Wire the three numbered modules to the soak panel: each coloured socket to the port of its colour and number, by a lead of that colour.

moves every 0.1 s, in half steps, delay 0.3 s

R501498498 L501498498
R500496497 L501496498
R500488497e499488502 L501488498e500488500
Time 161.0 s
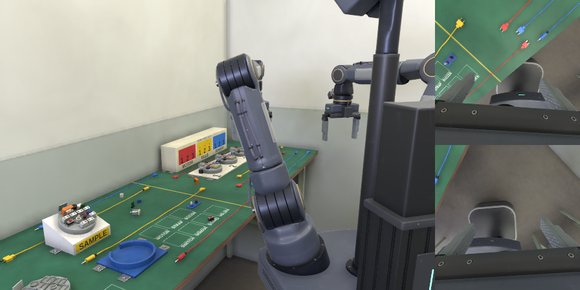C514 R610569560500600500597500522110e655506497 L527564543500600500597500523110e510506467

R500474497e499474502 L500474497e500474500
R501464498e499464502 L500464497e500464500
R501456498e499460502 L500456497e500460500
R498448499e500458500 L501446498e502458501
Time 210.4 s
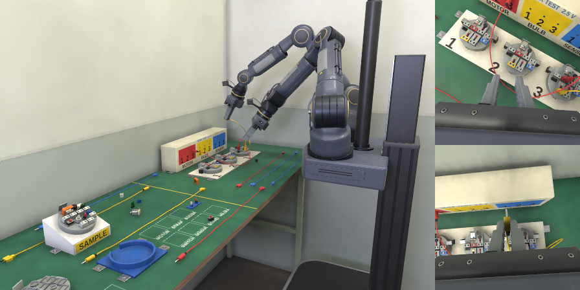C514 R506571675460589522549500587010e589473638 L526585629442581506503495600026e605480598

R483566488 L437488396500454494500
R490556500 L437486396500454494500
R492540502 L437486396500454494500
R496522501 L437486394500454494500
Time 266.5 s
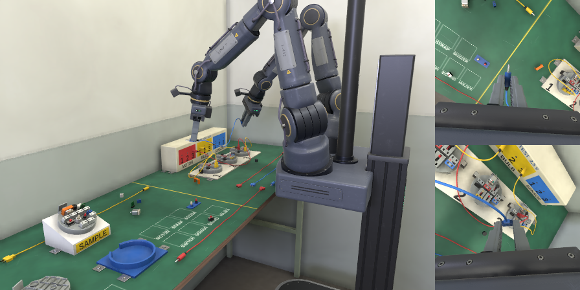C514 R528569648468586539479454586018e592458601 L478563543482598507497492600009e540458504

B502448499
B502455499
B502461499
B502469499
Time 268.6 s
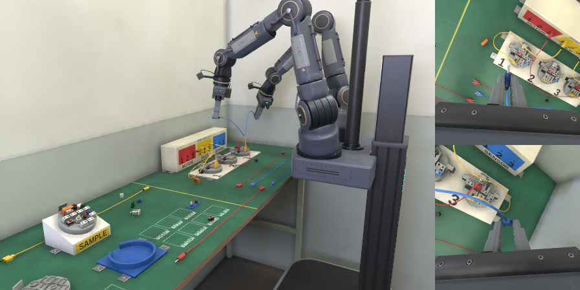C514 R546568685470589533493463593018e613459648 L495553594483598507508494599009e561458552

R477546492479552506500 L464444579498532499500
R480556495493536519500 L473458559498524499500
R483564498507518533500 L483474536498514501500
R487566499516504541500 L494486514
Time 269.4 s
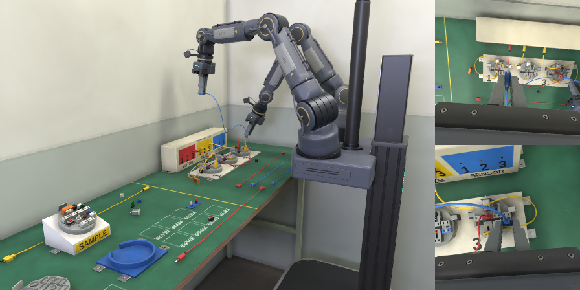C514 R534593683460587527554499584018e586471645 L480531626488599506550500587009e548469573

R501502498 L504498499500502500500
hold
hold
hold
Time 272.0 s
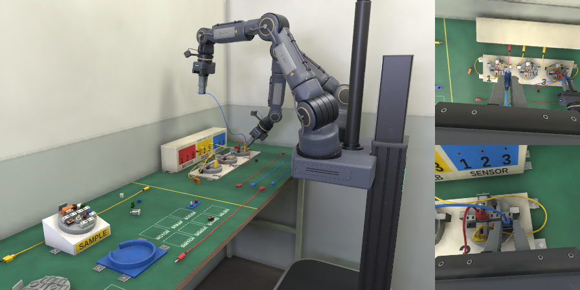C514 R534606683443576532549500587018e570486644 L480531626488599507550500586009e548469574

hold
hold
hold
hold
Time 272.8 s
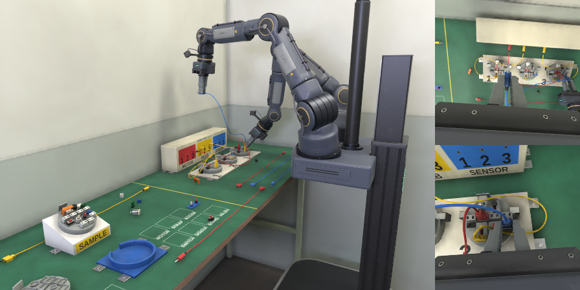C514 R534606683445577531549500587018e571485644 L480531627488599507550500586009e548469573

R502496499500500500500
hold
hold
hold
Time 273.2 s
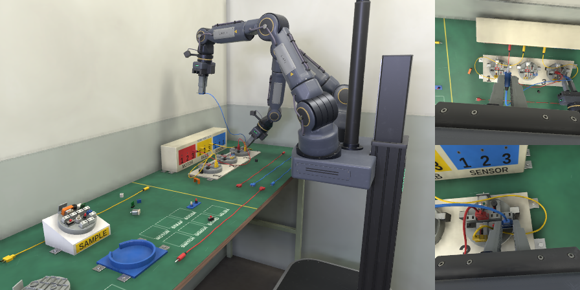C514 R534606683445577531549500587018e570485644 L480531627488599507550500586009e548469573

hold
hold
hold
R503498497 L503502503
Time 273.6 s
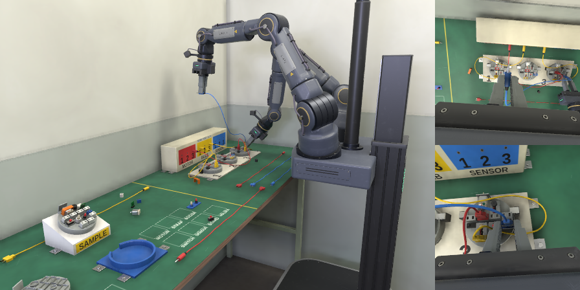C514 R534605683445577531549500587028e571484644 L480531627488599507550500586009e548469573

R510490493 L511512516504500499500
R522476488 L520526534507500496500
R534460480 L533544557511500495500
R545450475 L542560578513500494500
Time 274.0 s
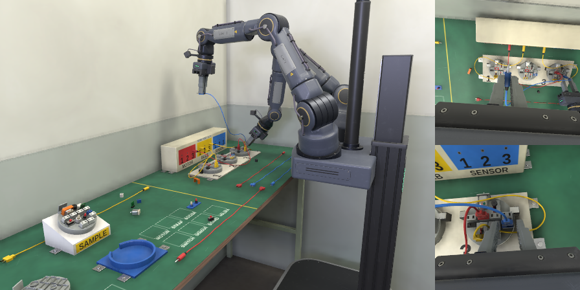C514 R534605682445577531549500587030e571484644 L481532627488599507550500586009e548469574

R549446474501498498500 L549568588516500491500
R550448480504494491504 L550572592518500491500e496528545
R545460490507484479500 L548572592518500491500e496532547
R538476504509476466500 L549570594518500491500e492534546
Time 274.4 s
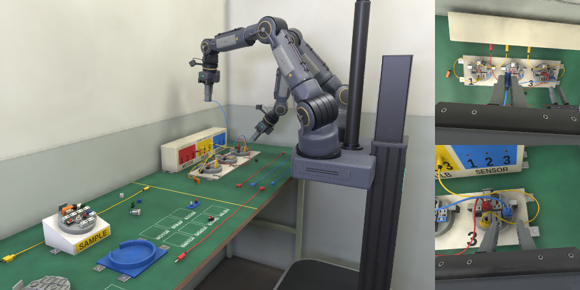C514 R542596678445577531549499587030e578476641 L488543641493599515550491586009e548471578

R533486516512468455500 L549572594518500491500
R532492524513464451500 L548570590518500491500
R531490529514462446500 L548570592518500491500
R531490531516460444500 L549570594518500491500
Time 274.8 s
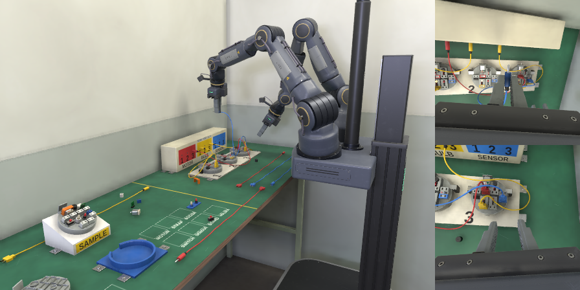C514 R551589677456585529534486593034e593466638 L498559662500596527549476584009e547477588

R533490530516460446500 L548570590518500491500
R533488528516462446500 L541570582516498491500
R531486529516462446500 L531568566515498494500
R531486529516462446500 L518568549511500495500
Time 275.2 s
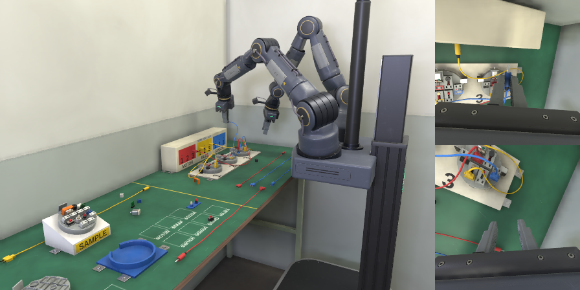C514 R557587684484594530496469595034e599463644 L509575683507592539546462580009e545488598

R531486529514462446500 L504564528509500495500
R529486531514462446500 L493558512
R527484532517462448500 L493540504504500499500
R527482532517460448500 L496526501
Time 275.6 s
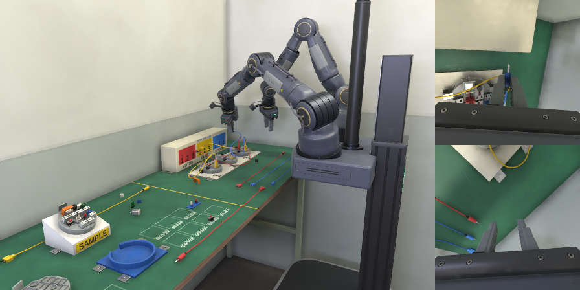C514 R564584691512591540456469584034e596465645 L515590696512587547544453577009e542501606

R527482530515462448500
R522484527514466453500 L501502498
R516488519510476468500
R511492511507486479500
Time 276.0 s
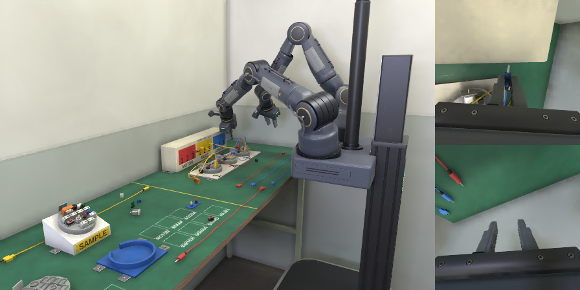C514 R570581698532576556424485563034e588469643 L513599698512586549543451575009e539509608

R505494505504494491500
hold
hold
R501500498
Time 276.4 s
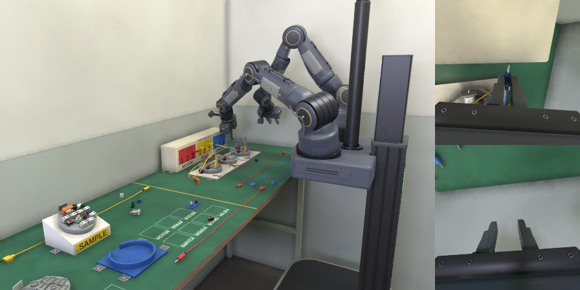C514 R573579702538564566413500550034e582473640 L513599698512586549543451575009e539509608

hold
hold
R501500498
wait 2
L496498499502500499500
L488498501
L483498505
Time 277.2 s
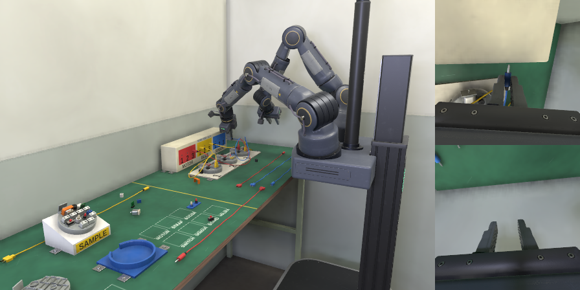C514 R573579702538564567413500550034e582473639 L513599697512586549543451576009e539509608

L481498507
R501498498 L480498510
L471496514502500501500
L464496518
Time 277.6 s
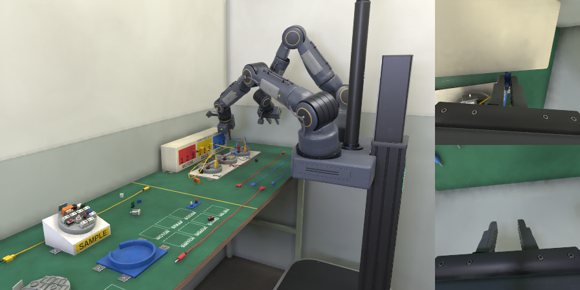C514 R573579702538564567413500550034e582473639 L511599698513586550543450575009e538511608

L475496513
L475496513
L478496512
L491498505
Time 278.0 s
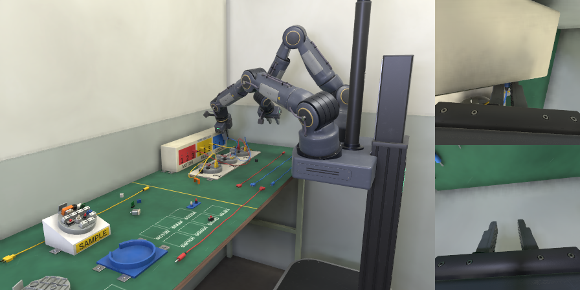C514 R573579702538564567413500550034e582473639 L508599699516586548543450575009e536517609

L500498500
hold
L500498500
L500498500
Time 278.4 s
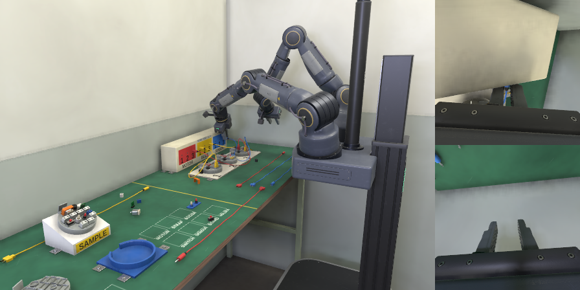C514 R573579702538564567413500550034e582473639 L508599700515586549543450575009e536518610

hold
L498498501
L489498505
L482496509
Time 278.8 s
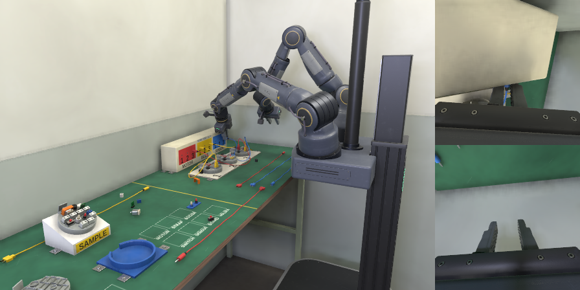C514 R573579702538564567413500550034e582473639 L508599700514586550543450575009e536516609

L477496513
L475494513
L477496513
L478498512
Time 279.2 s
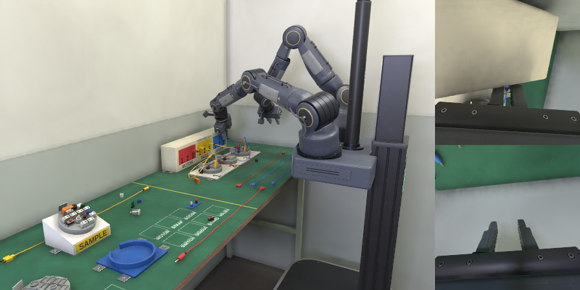C514 R573579702538564567413500550034e582473639 L507599700515586549543450575009e536518610

L488498508
L498500501
L500500500
hold
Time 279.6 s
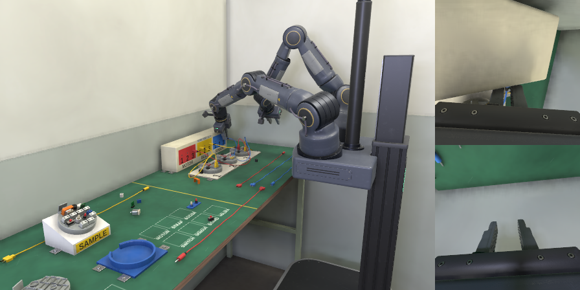C514 R573579702538564567413500550034e582473639 L507599700516586548543450575009e536520610

hold
L489498505
L482496509
L478496512
